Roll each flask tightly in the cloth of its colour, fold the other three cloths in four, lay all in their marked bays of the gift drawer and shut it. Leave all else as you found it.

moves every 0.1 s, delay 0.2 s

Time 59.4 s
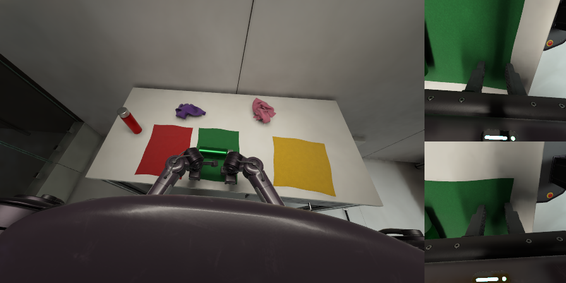C560 R521689305500600500491500400028e562623231 L481689310500600500491500400032e437622235 E505560

R501502502501500500496 L500502502500500500496
R501503502501501500496 L500502502
R501503503500501500496 L500502502500500500496
R501502503500500500496 L500502502
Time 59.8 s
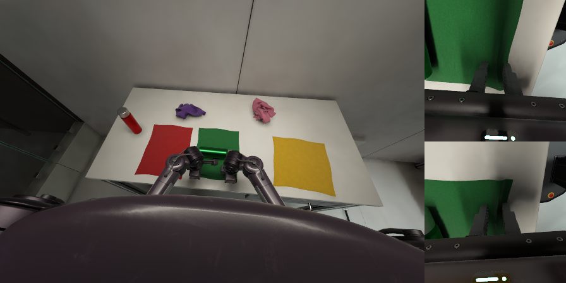C560 R521689306500600500491500400021e562623232 L482689311500600500491500400024e437622236 E505560

R501502503500500500496 L500503503500500500496
R501502502500500500496
R501502500500500500496 L500502500500500500496
R500503499500500500497
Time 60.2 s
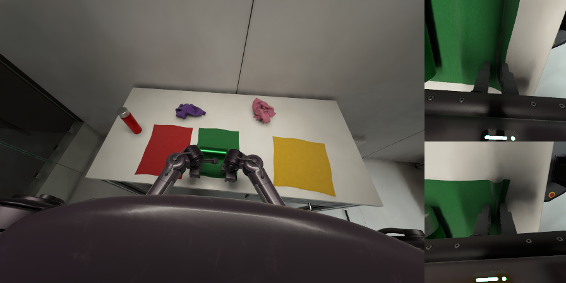C560 R521689308500600500491500400013e561623233 L482689312500600500491500400016e438622237 E505560

R500503499500500500497 L500502499500500500497
hold
R501503499500500500497 L499502499500500500497
hold
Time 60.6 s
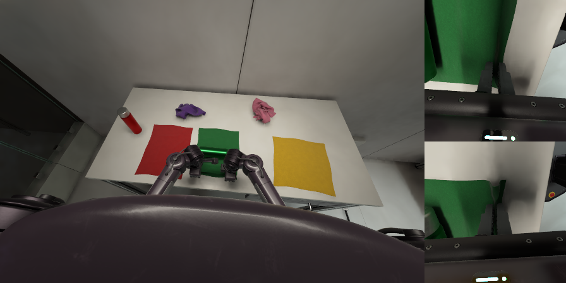C560 R521689308500600500491500400005e561623233 L482689312500600500491500400008e438622237 E505560

L500502499500500500497
hold
hold
R501503499500500500505 L499502499500500500505
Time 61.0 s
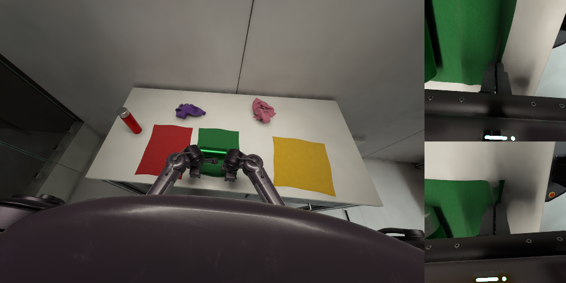C560 R521689308500600500491500400002e561623233 L482689312500600500491500400002e438622237 E505560

hold
R501501499 L500501499
R501500499 L500499499
R501495500 L500495500
R502490501 L501490501
R503486502 L501485502
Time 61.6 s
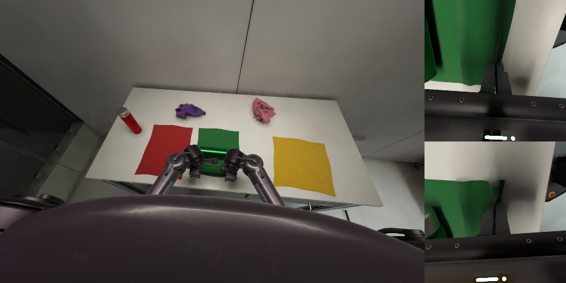C560 R521689307500600500491500400002e561623232 L482688312500600500491500400002e438622236 E505560

R503483503 L501482504
R502480506 L501481506500499501500
R501481508500500499500 L500481508
R501482510 L501482510
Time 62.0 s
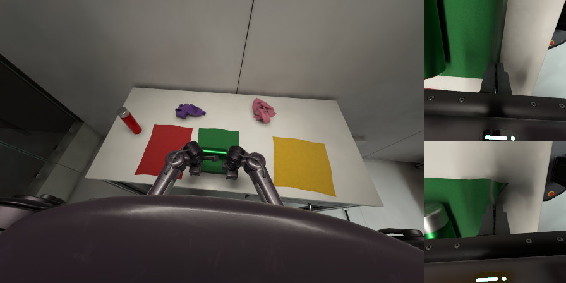C560 R522682309499600500491500400002e554623231 L482682314500600500491500400002e443623236 E505560

R501483511 L501483511
R502484513 L501484512
R502485514 L501485514
R502487516 L501487516
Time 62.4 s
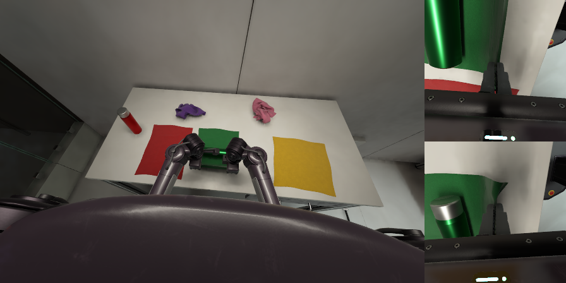C560 R523674314500600500491500400002e548622233 L483674319500600500491500400002e449623239 E505560

R502489517 L501489517
R502491518 L501492518
R502493519 L502494518
R502496520 L502495519
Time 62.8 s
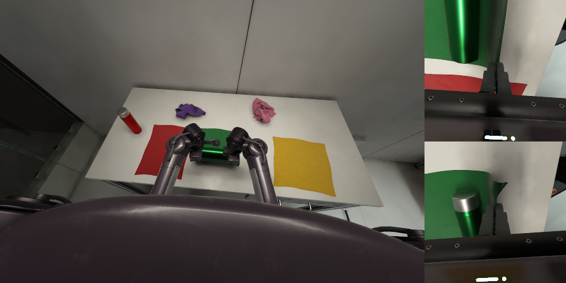C560 R523669322500600500491500400002e544621240 L483669326500600500491500400002e453622245 E505560

R502499520 L501498520
R502501519 L501502519
R503504519 L502504519
R502507518 L501507517
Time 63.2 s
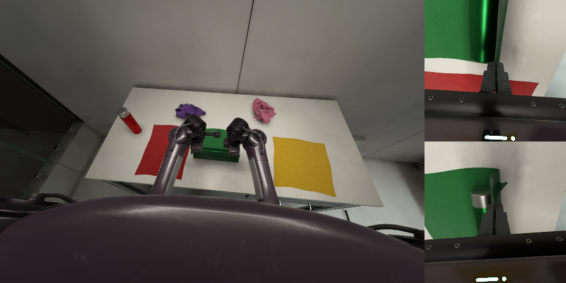C560 R524668331500600500491500400002e545620249 L484668335500600499491499400002e455621254 E505560

R502509516501500500500 L501509515
R502510512 L501510512
R502510508 L501509509
R501507504 L501507505
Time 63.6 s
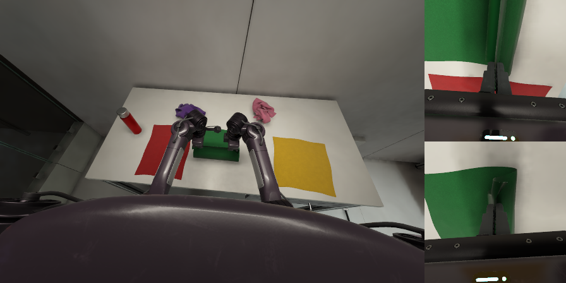C560 R525671339500600500491500400002e549618256 L485671343500600499491499400002e453620261 E505560

R501505501 L501504502
R501502500 L500502500
hold
hold
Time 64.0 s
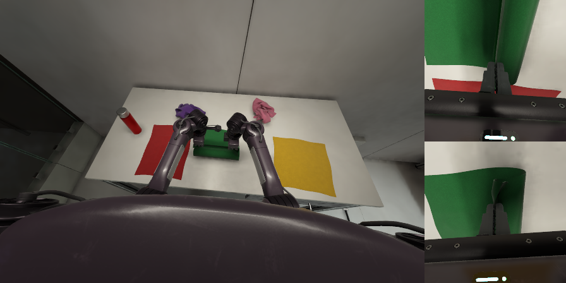C560 R525675341500600500491500400002e550618258 L485674345500600500491500400002e453619263 E505560

R500499500500500500524 L499498500500500500524
R500498501 L500497501
R501497503 L500497503
R501498505 L500498505
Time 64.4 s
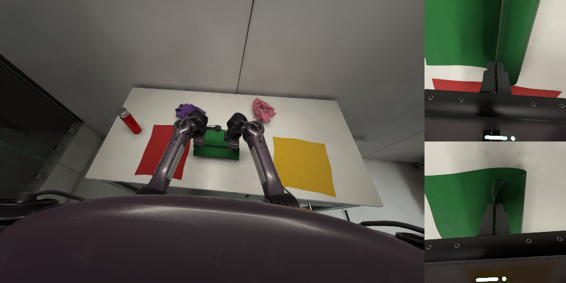C560 R525674342500600500491500400002e550618258 L485674346500600500491500400002e453619263 E505560

R500499506 L501499506
R500499507 L501499508
R501499509 L501499509
R501498510 L501499509
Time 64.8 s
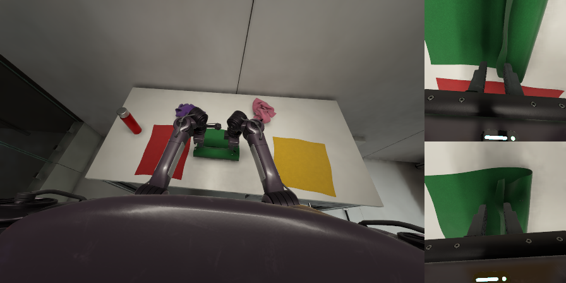C560 R526674344500600500491500400026e550617261 L486674348500600500491499400026e453618267 E505560

R501497510 L501497509
R501496509 L501495510
R501493507 L501492508
R500489505 L501490505
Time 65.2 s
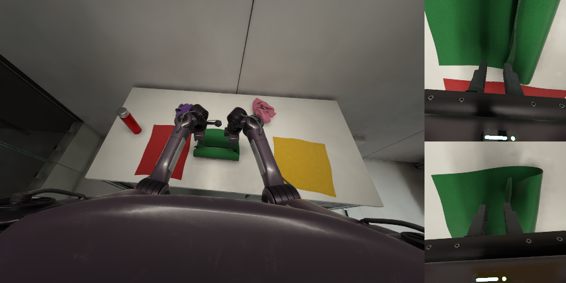C560 R526673349500600500491500400026e551614266 L486673353500600500491500400026e454616271 E505560

R500488502 L501489502
R500490500 L500490500
L500494499
R500498499
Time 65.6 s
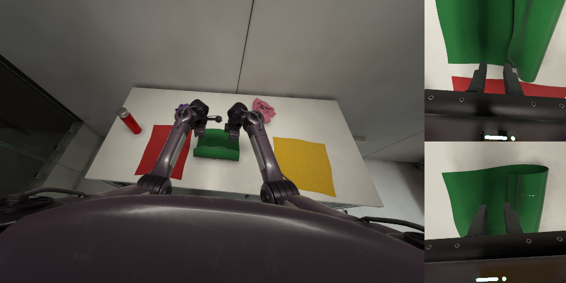C560 R526669351500600500491500400026e549614267 L486669355500600500491500400026e455616272 E505560

hold
hold
hold
hold
hold
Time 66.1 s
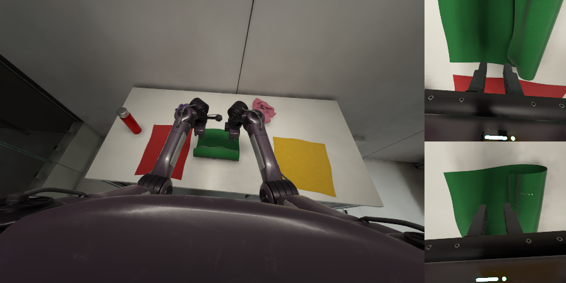C560 R526669351500600500491500400026e549614267 L486669356500600500491500400026e455616272 E505560

Re502495510
R500499499500500500540
R502499499500500501540e503495509 L501499498
R504500497500500502540 L503499495
R510500497500500504540 L506499490
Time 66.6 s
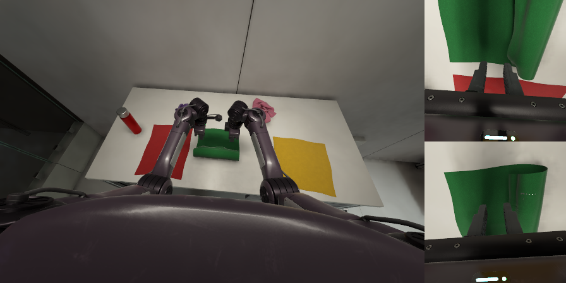C560 R527669351500600500491500400026e550612269 L486668355500600500491500400026e455616272 E505560

R514501496500500507540 L509499486
R519501495501500510536 L513499482
R524501496501500513500 L516499478
R527502496501500514500 L517500475500501500500
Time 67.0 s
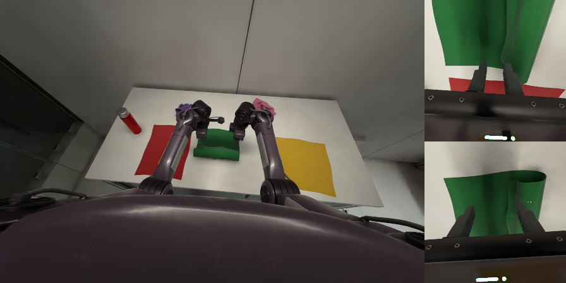C560 R533669350489599501491500400082e549614267 L490668350500600500491500400026e456617268 E505560

R528502495501500514500 L517500474
R528501495501500513500 L516500474
R528501495502500513500e499493512 L515501473
R527501495501500514500e501492514 L514503473
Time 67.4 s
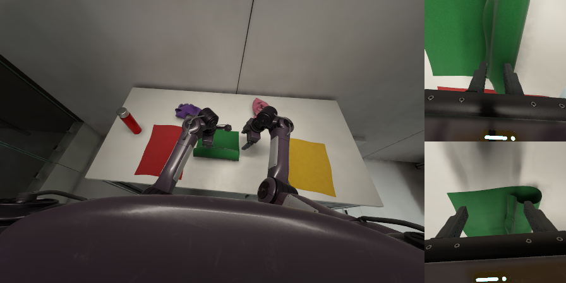C560 R545671349468595503491500400091e547613269 L498669339500600500491500400026e457619261 E505560

R527501495501501513500e504490516 L513505474
R523500495501501511500e509491514 L509508481
R519500495501500509500e512492512 L505512488
R514499497501500507500e513494509 L501511495
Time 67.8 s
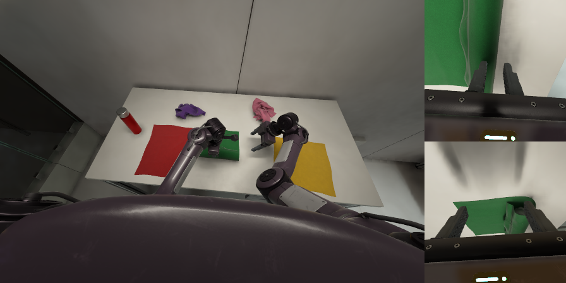C560 R556672347449586505491500400091e548609275 L503671329500600500490500400026e455621254 E505560

R508499498500500504500e510497506 L499509498
R503499498
R500498499500500500500
hold
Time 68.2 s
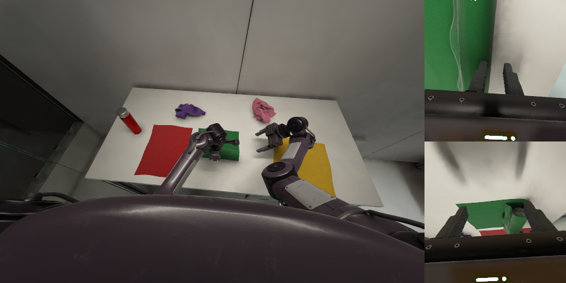C560 R560672347443582505491500400091e551607278 L504675328500600500491500400026e454621254 E505560

L499500499
L499500499
hold
R500499498
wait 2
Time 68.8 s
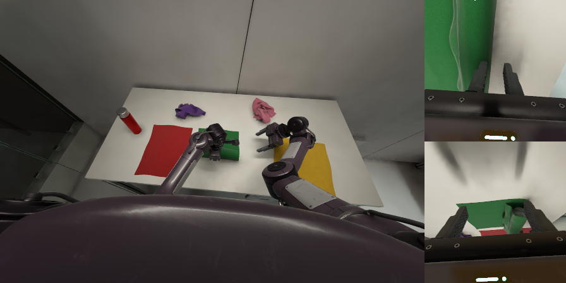C560 R561672347443582505491500400091e551607278 L504675328500600500490500400026e454621254 E505560

R499498498
L498501499
L498503499
L499503499
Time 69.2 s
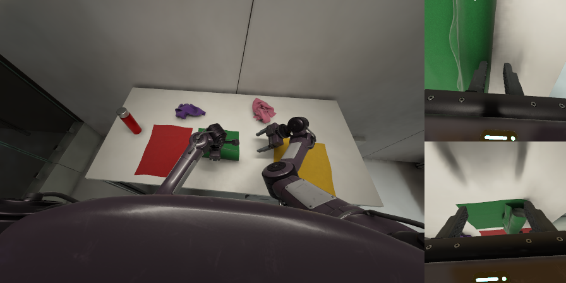C560 R561672347443582505491500400091e551607278 L504675328500600500490500400026e453621254 E505560

hold
hold
L499500501
L500500503
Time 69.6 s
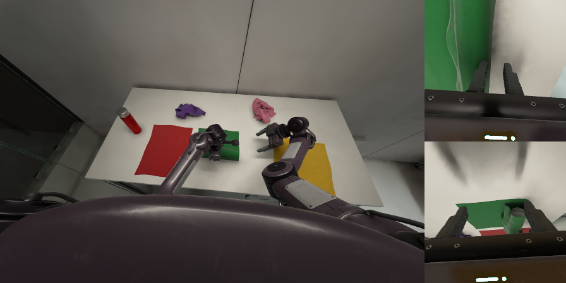C560 R561672347443582505491500400091e551607278 L504676328500600500490500400026e453621255 E505560

L500500505
L500501507
L500501509
R499499499 L500501511
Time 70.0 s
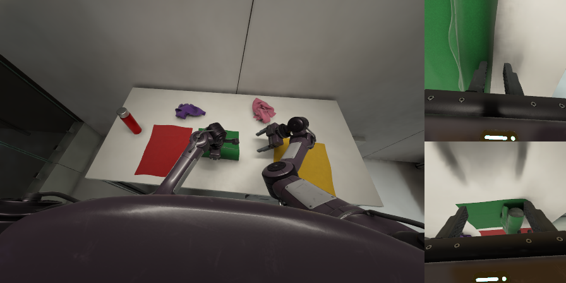C560 R561672347443582505491500400091e551607278 L504675331500600500491500400026e454621257 E505560

L501502513
L501503512500500500500
L500503512
L500503511
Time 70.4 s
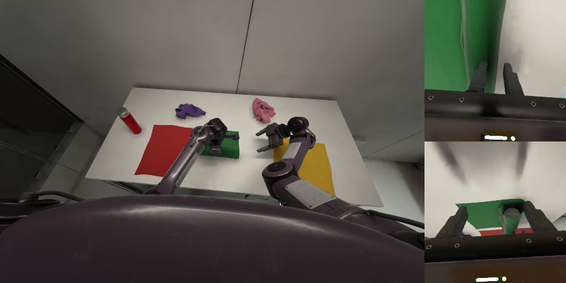C560 R561672347443582505491500400091e551607278 L505675336500600501491501400026e456619262 E505560

L500502511
L500503512
L501503512
L501503512
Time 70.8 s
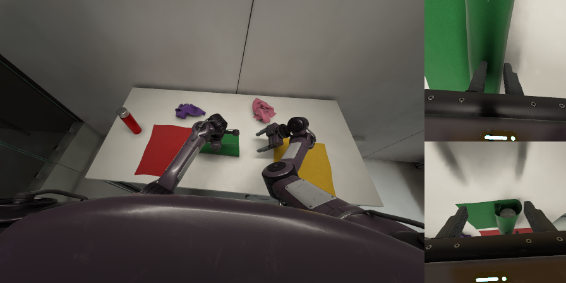C560 R561672347443582505491500400091e551607278 L505675342500600501490501400026e457618267 E505560

L500503512
L500501512
L501500512
L501500512
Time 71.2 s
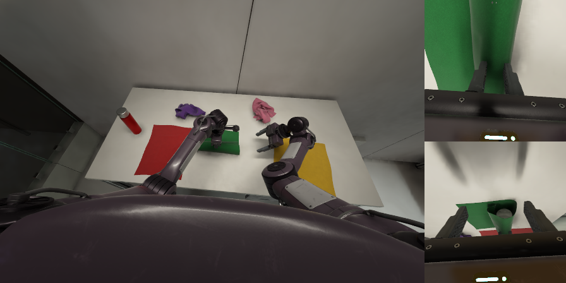C560 R561672346443582505491500400091e550607278 L506676348500600500490500400026e459615272 E505560

L500502512
L500503513
L501504513
L501504512
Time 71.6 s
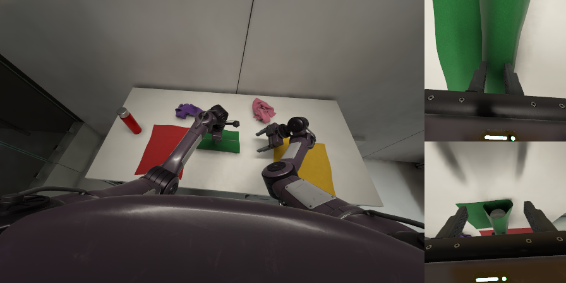C560 R561672347443582505491500400091e551607278 L507675354500600500490500400026e460612279 E505560

L501503512
L501503512
L501503511
L500503510
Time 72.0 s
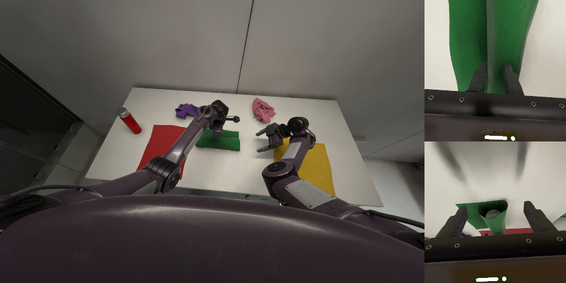C560 R561672347443582505491500400091e551607278 L508675360500600500490500400026e462607285 E505560

L500503510
L500503508
L500502506
L500502503
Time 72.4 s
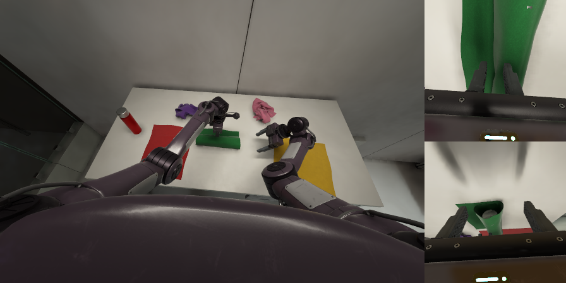C560 R561672346443582505491500400091e550607278 L508675365500600500490500400026e463603289 E505560

L500501501
L499500500
hold
hold
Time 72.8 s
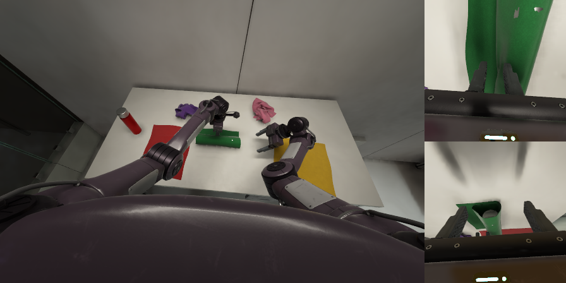C560 R561672346443582505491500400091e550607278 L508676367500600500490500400026e464601291 E505560

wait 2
L499500498
L499502498
L499502497
L498502496
L498501493
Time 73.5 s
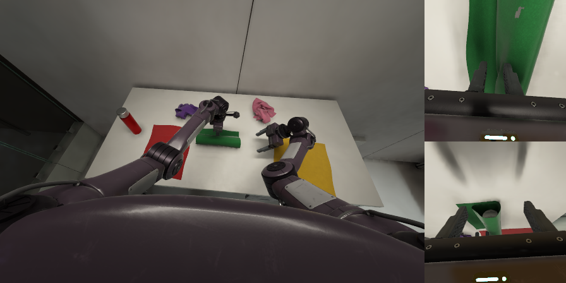C560 R561672346443582505491500400091e550607278 L508677367500600500490500400026e464601291 E505560

L498500491
L497500489
L497501487
L497501485
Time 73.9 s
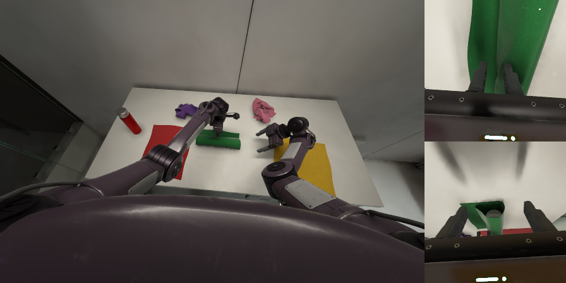C560 R561672346443582505491500400091e550607278 L508677365500600500491500400026e463604288 E505560

L497501484
L496502484
L497502484
L497502483
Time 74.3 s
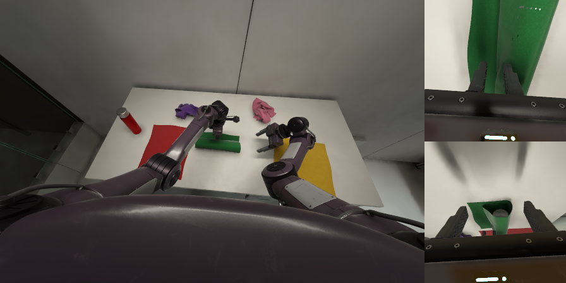C560 R561672346443582505491500400091e550607278 L508677359500600500491500400026e461609283 E505560

L497501484
L497502484
L497503484
L497503484
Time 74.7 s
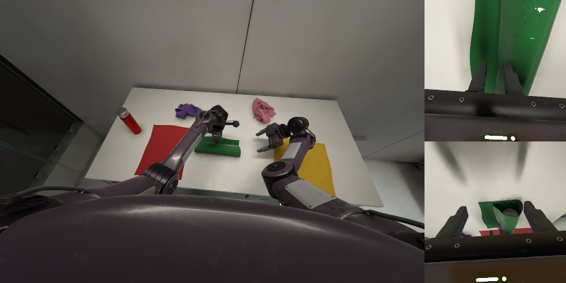C560 R561672346443582505491500400091e550607278 L507678353500600500491500400026e459613277 E505560

L497501484
L497500484
L497500484
L497501484
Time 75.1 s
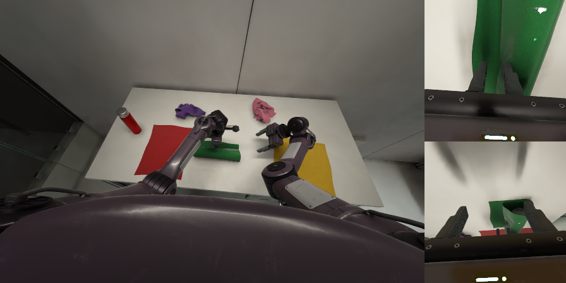C560 R561672346443582505491500400091e550607278 L506678346500600500491500400026e457616271 E505560

L497501485
L497501486
L498502486
L498502488
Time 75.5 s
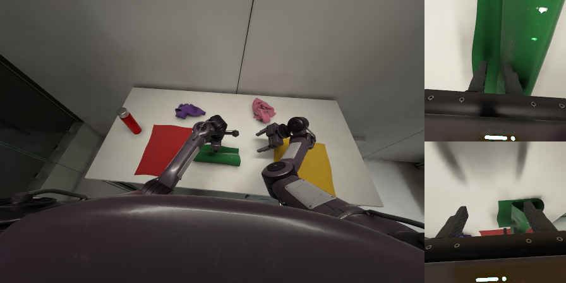C560 R561672346443582505491500400091e550607278 L505679340500600500491500400026e456618265 E505560

L498501491
L498501494
L499501495
hold
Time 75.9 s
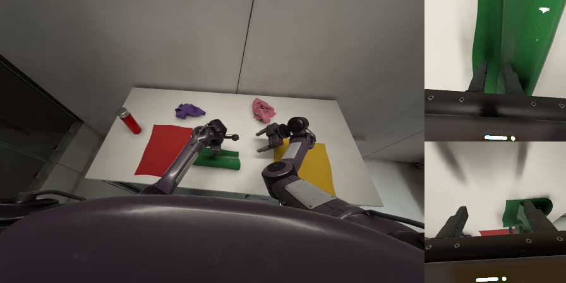C560 R561672346443582505491500400091e551607278 L505679336500600500490500400026e454619262 E505560

hold
hold
hold
L499497499
L499495500
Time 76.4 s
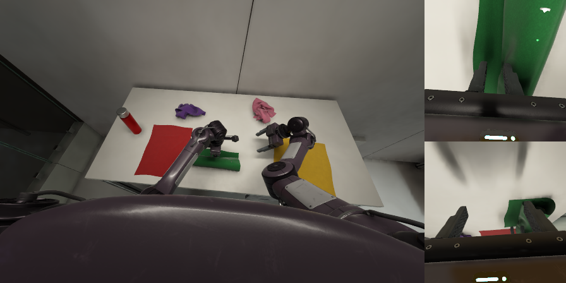C560 R561672346443582505491500400091e551607278 L505680335500600500490500400026e454619262 E505560

L499491500
L499488500
L499488496
L499490493500499499500
